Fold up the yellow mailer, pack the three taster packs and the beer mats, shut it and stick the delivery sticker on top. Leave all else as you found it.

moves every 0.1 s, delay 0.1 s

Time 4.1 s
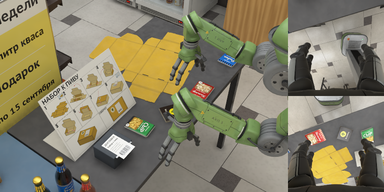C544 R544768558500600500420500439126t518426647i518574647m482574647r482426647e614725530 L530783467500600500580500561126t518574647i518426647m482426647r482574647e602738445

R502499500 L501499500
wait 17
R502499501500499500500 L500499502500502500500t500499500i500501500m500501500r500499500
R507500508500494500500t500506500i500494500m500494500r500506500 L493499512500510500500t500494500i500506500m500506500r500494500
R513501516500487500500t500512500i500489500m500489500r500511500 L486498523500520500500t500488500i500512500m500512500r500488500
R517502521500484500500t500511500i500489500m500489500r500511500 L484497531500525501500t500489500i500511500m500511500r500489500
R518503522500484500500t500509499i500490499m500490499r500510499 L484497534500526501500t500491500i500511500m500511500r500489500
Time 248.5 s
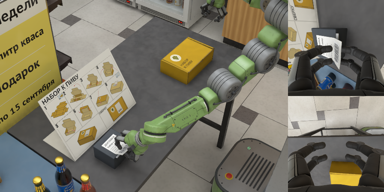C544 R594793704494600506579509439046t518469630i518531631m482531631r482469631e651734645 L478805486455582535565557450016t518516631i518484631m482484631r482516631e571734503

L502497500
L502496500i500505500m500505500r500495500
L502496500t500497500i500505500m500505500r500495500
L502496500t500497500i500505500m500505500r500495500
L501496500t500496500i500505500m500505500r500495500
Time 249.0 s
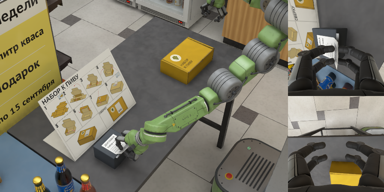C544 R594793704493600506579509439046t518469630i518531631m482531631r482469631e651734645 L478804485455582535565557450003t518509631i518491631m482491631r482509631e571734503

L501496500t500496500i500504500m500504500r500496500
Lt500499499i500503498m500504498r500496498
Lt500494495i500511492m500511492r500489492
L501497500t500489491i500518486m500518486r500482486
L502490499t500488490i500520485m500520484r500481485
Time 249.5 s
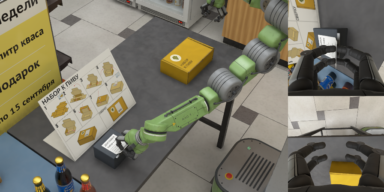C544 R594793704494600506579509439046t518469630i518531631m482531631r482469631e651734645 L478803486454582535565558450000t518507630i518493630m482494631r482506630e571734503

L503483499i500519486m500520485r500482486
R502499500 L500478502t501489492i500518487
L496476505
L491473508
L488471510
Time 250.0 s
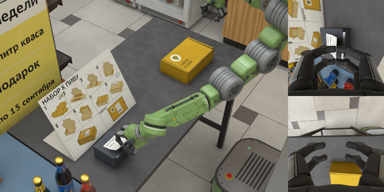C544 R594793704493600506579509439046t518469630i518531631m482531631r482469631e651734645 L477793486454582535565557450000t519506629i518494630m482494630r482506630e571732504

L492468507
L500469506
L506479522
L509491543
L510497553
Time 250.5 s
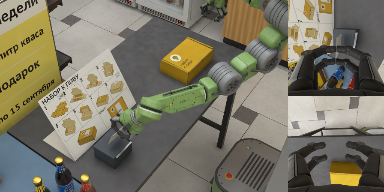C544 R594793704494600506579509439046t518469630i518531631m482531631r482469631e651734645 L475780495454582535565557450000t519506629i518494630m482494630r482506630e574731510

L510498555500501500500
L509498555
L509498554
L510498553
L510498553
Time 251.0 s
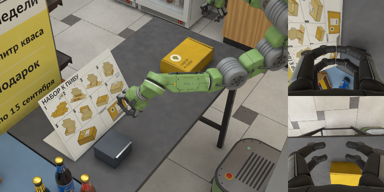C544 R594793705494600506579509439046t518469630i518531631m482531631r482469631e651734645 L480779524455582534565557450000t519506629i518494630m482494630r482506630e583738524

L510497554
L509497554
L509497554
L509498554
L509498553
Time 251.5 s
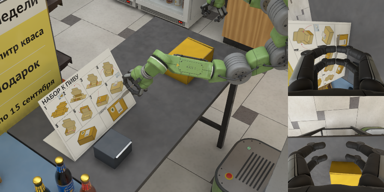C544 R594793705494600506579509439046t518469630i518531631m482531631r482469631e651734645 L484778554455582534565557450000t519506629i518494630m482494630r482506630e589740534

L510497553
L510497553
L511498553
L513498553
L516498552
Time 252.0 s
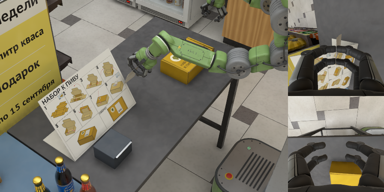C544 R594793705494600506579509439046t518469630i518531631m482531631r482469631e651734645 L489777583455582534565557450000t519506629i518494630m482494630r482506630e592740543

L521499549
L526500547
L530500544
L535501542
L539503538
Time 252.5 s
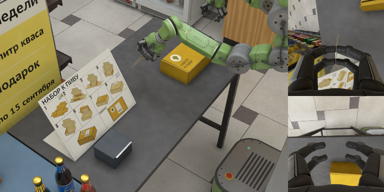C544 R594793705493600506579509439046t518469630i518531631m482531631r482469631e651734645 L503777609454582534565557450000t519506629i518494630m482494630r482506630e598740549

L541503535
L543503533
L544504532
L544505531
L543503532
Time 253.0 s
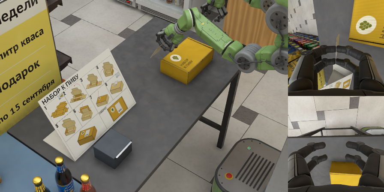C544 R594793705493600506579509439046t518469630i518531631m482531631r482469631e651734645 L525780627454582534565557450000t519506629i518494630m482494630r482506630e607742551

L543503532t499490493i501518487m501520484r501481487
L544504531
L542504530
L538503527
L525502517
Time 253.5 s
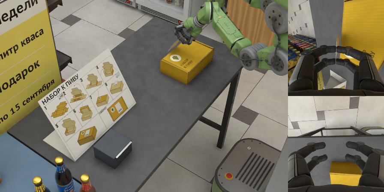C544 R594793705493600506579509439046t518469630i518531631m482531631r482469631e651734645 L548782645454582535565557450000t518506629i518495630m482494630r482506630e612742555

L512500507
hold
hold
L500500498500501500500
L500500499
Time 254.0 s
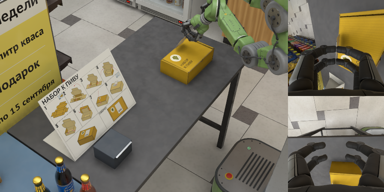C544 R594793705493600506579509439046t518469630i518531631m482531631r482469631e651734645 L553782648454582535565557450000t518506629i518495630m482494630r482506630e612742556

hold
L501500499
L502505498501499500500
L502510497
L504511495500499500500
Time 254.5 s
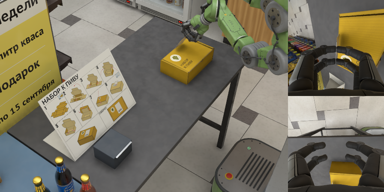C544 R594793705493600506579509439046t518469630i518531631m482531631r482469631e651734645 L553784648454582535565558450000t518506629i518495630m482494630r482506630e613742555

L507510494
L508510493
L509511493
L509513492498500498500
L510516492496500495500
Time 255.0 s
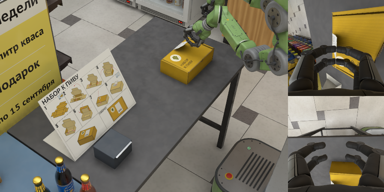C544 R594793705493600506579509439046t518469630i518531631m482531631r482469631e651734645 L557790645454582534565557450000t518506629i518495630m482494630r482506630e615744552

L509517493494500492500
L507518494493500489500
L505518496492500488500
L503515497491500488500
L501511498491500488500
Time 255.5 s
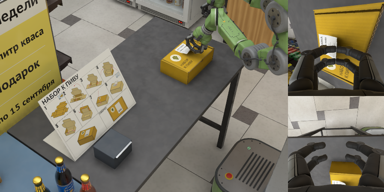C544 R594793705493600506579509439046t518469630i518531631m482531631r482469631e651734645 L561800642469592523574538444000t518506630i518495630m482494630r482506630e611742558

L500507499492500489500
L501507499494500493500
L501507498497500497500
hold
L502507498499500499500
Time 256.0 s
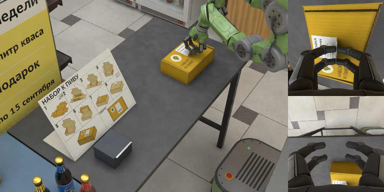C544 R594793704493600506579509439046t518469630i518531631m482531631r482469631e651734645 L561801642481597515577524441000t518506629i518494629m482494630r482506630e607739564

hold
hold
L502507498498500498500t500495497i500510495m500511493r500490494
L502506498496500496500t500500499i500501500m500501500r500499500
L501505499494500492500t500501500i500499500m500499500r500501500
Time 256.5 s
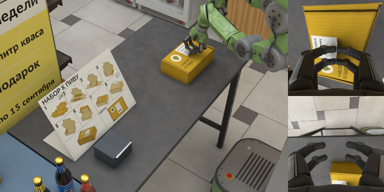C544 R594793704493600506579509439046t518469630i518531631m482531631r482469631e651734645 L561802642483598513578521441000t518506629i518494629m482494630r482506630e606738565

L500504499492500490500t500502500i500499500m500499500r500502500
L498501501491500489500t500503501i500498500m500498500r500503501
L498499501491500489500t500504501i500497500m500498500r500503501
L497498502492500489500t500511503i500490500m500490500r500511501
L497498502493500490500t500518503i500486500m500486500r500518501
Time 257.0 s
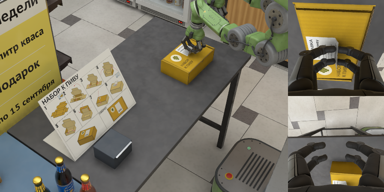C544 R594793705493600506579509439046t518469630i518531631m482531631r482469631e651734645 L561802642501600498579498439003t518510629i518491630m482491630r482509629e597730577

L497498501494500492500t500524501i500483500m500483500r500525500
Re499498501 L497497501495500493500t501526502i500482503m500482503r500528501e485490517
L499497500497500496500t501525508i500483509m500483509r500526506
L500498499t501519509m500489508r500520507
Lt501506506r500513506
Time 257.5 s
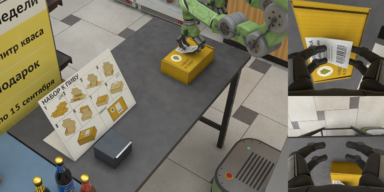C544 R594794705493600506579509439046t518469630i518531631m482531631r482469631e651733645 L560801643514598489578483440067t519548637i518465636m482465637r482545635e591725584

L501499498500500500500t500492501m500499501r500506504
Lt499487499r500493502
L500499499t499489498r500486500
Lt500495499r500486499
hold
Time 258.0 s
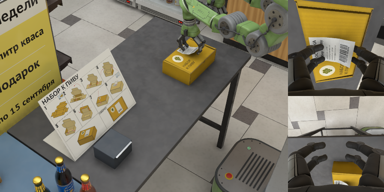C544 R594793705493600506579509439046t518469630i518531631m482531631r482469631e651733645 L560801643514598489578483440061t518539639i518462639m482462639r482544639e591725585

hold
L505498496
L508497494500501500500
L506501495
L502506498
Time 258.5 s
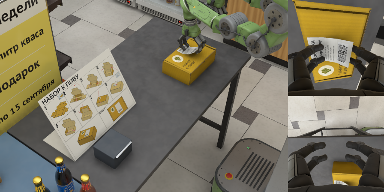C544 R594793705493600506579509439046t518469630i518531631m482531631r482469631e651733645 L561801642513598489578483440060t519538639i518462639m482462639r482539638e593726583

L501507499
L500505499
hold
Lm500498500
Li500498501
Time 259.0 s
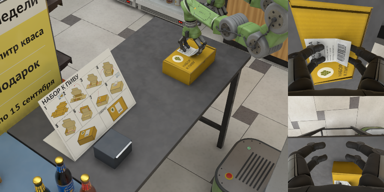C544 R594793705493600506579509439046t518469630i518531631m482531631r482469631e651733645 L561803642513599489578483440059t519538639i518463638m482464638r482539638e592726583

L501502498
L501501498t500502503i500495505m500494505r500502504
L501498499t500506507i500492508m500492508r500508508
L500496499t500513507i500483509m500483509r500512507
L501499498t500513504i500474506m500474506r500512504
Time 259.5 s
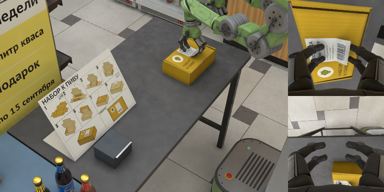C544 R594793705493600506579509439046t518469630i518531631m482531631r482469631e651733645 L562801642513599490578483439066t519543644i518462643m482461643r482545644e592726583

L502502496t500509501i500473502m500474502r500508501
L503505495i500478499m500478499
L503507495i500484498
L503507495i500490498
L503506495i500495498m500496498
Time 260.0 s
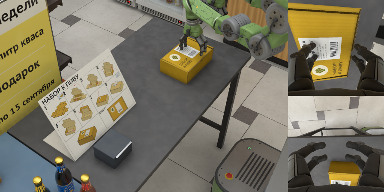C544 R594793705493600506579509439046t518469630i518531631m482531631r482469631e651733645 L562800641512599491578485439103t519555646i518436648m482435648r482555647e594726581

L503505495i500499498m500500499
L503504495i500502499m500503499
L504500495i500505500m500506500
L505496494i500507501m500509501
L512494489i500509501m500509501
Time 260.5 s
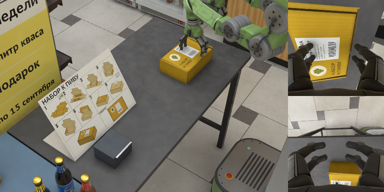C544 R594794705493600506579509439046t518469630i518531631m482531631r482469631e651733645 L564800640513599490578484439103t519555646i518436646m482436646r482555647e595726580

L518494485i500507500m500507500
L517501486i500505500m500504500
L511506490
L505507495
L501506498
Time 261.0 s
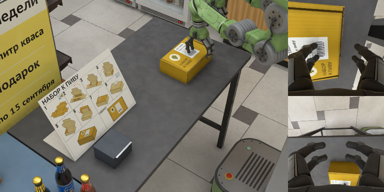C544 R594793705493600506579509439046t518469630i518531631m482531631r482469631e651733645 L570800635513599489578483440094t519555646i518444646m482444646r482555647e599728574

hold
L501503498500500499500
L502499498m500499501
L504494496i500498501
L512493490
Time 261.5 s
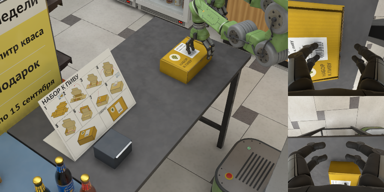C544 R594793705493600506579509439046t518469630i518531631m482531631r482469631e651733645 L571800635513599490578483440094t519555646i518445646m482445647r482555647e600728574

L519495484
L518501485i500501500
L512505490
L506507495
L501506499
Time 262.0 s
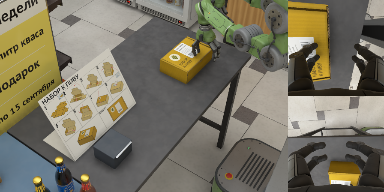C544 R594793704493600506579509439046t518469630i518531631m482531631r482469631e651733645 L578800629513599490578483440094t519555646i518445647m482445647r482555647e605730567

L500504500
L501502499m500499500
L502498498
L500491497m500498499
L490476497502500502500
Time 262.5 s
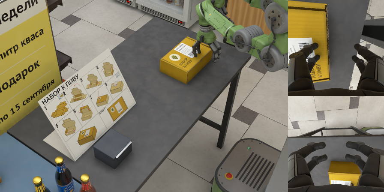C544 R594793705493600506579509439046t518469630i518531631m482531631r482469631e651733645 L578800629513599490578483440093t519555646i518446647m482446647r482555647e605729567

L480462497504500505500m500499500
L474456498504500506500
L472458498504500506500e493488501
L472460499504500506500m500501500e492490502
L475464500504500505500e492492503
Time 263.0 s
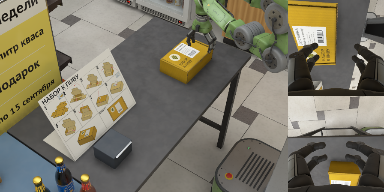C544 R594793705493600506579509439046t518469630i518531631m482531631r482469631e651734645 L566780629504600497579495439093t519555646i518445647m482444647r482555647e603723565

Re499499501 L484476500502500504500e494497504
Re499498501 L493489499e496502503
hold
hold
L501500499
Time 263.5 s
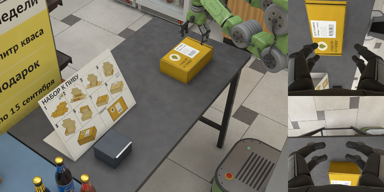C544 R594793705493600506579509439046t518469630i518531631m482531631r482469631e651733645 L559772629500600500579500439093t519555646i518445647m482445647r482555647e601723566

hold
Re499494501 L501502500
L504516505499500497500
L507531511497500495500
L508539514496500494500
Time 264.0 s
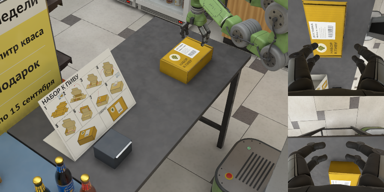C544 R594793705493600506579509439046t518469630i518531631m482531631r482469631e651732645 L561779632504600497579495439093t519555646i518445647m482445647r482555647e600724569

L508539515496500494500
L508540515496500494500
L509538513497499495500
L506528507499500497500
L503517501500500499500
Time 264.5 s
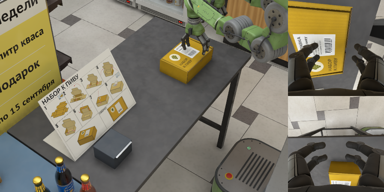C544 R594794705493600506579509439046t518469630i518531631m482531631r482469631e651732645 L565798639514598489578482440093t519555646i518445647m482445647r482555646e595727579

L501510498
L501507498
Lm500499500
L502505498i500498500
L502501497
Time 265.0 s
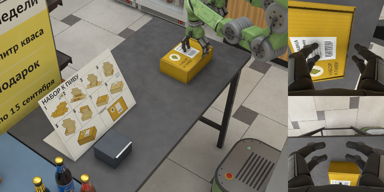C544 R594793704493600506579509439046t518469630i518531631m482531631r482469631e651732645 L565800639513599491579484440093t519555646i518446646m482446646r482555646e596728579

L505496495
L514494488i500498500
L523495482i500499500
L521501482i500501500
L514505489i500501500
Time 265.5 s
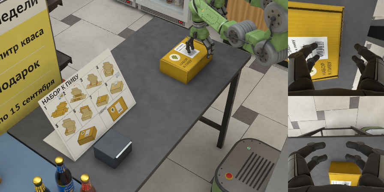C544 R594793705493600505579509439046t518469630i518531631m482531631r482469631e651732645 L572799633513599490578483440094t519555646i518444647m482445646r482555646e601729572

L506507495
L501506498
L499505499
L500504498
L502499497i500497500
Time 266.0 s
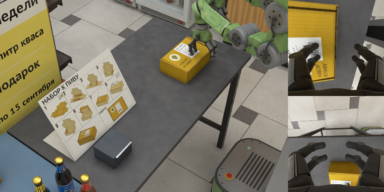C544 R594793705493600506579509439046t518469630i518531631m482531631r482469631e651732645 L573801633513599490578484440091t519555646i518447646m482447646r482555646e602730571

L501492496m500497500
L492477495501500502500
L482462493504500505500
Re499499501 L478457490505500506500i500501500m500500501e499492489
L477457489504500506500
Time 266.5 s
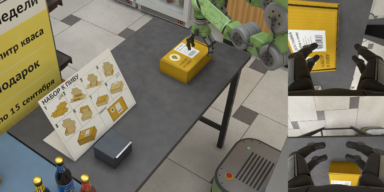C544 R594793705493600505579509439046t518469630i518531631m482531631r482469631e651732645 L567787630507600495579491439094t519555646i518445646m482444647r482555646e602727567

L477460489504500505500m500501500
L479464491503500505500
L487477494502500504500
L494489497
hold
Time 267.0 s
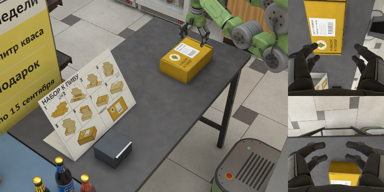C544 R594793705493600506579509439046t518469630i518531631m482531631r482469631e651732645 L558772627500600500579500439093t519555646i518445646m482445647r482555646e601722564

hold
hold
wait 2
L500500498
hold
hold
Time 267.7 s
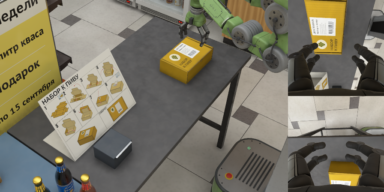C544 R594793705493600506579509439046t518469630i518531631m482531631r482469631e651732645 L558772627500600500579500439093t519555646i518445646m482445647r482555646e601722564

hold
hold
hold
hold
hold
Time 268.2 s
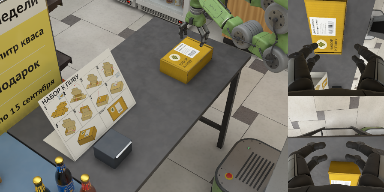C544 R594793705493600506579509439046t518469630i518531631m482531631r482469631e651732645 L558772627500600500579500439093t519555646i518445646m482445647r482555646e601722564

hold
hold
hold
hold
hold
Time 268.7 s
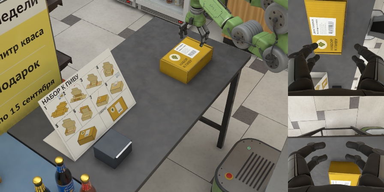C544 R594793705493600506579509439046t518469630i518531631m482531631r482469631e651732645 L558772627500600500579500439093t519555646i518445646m482445647r482555646e601722564

done
